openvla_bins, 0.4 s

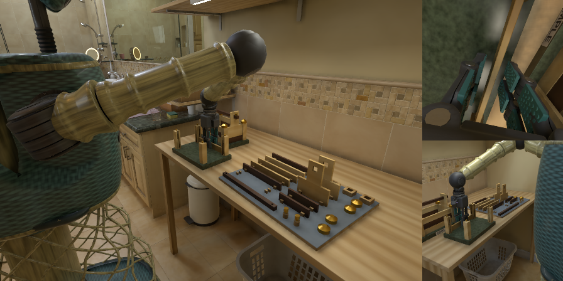R -2 11 1181, 3 93 36, 78 -24 57, 30. Base. Camera 491, -3 -93 -36

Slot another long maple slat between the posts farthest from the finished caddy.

128 113 122 128 128 128 69 128 128 128
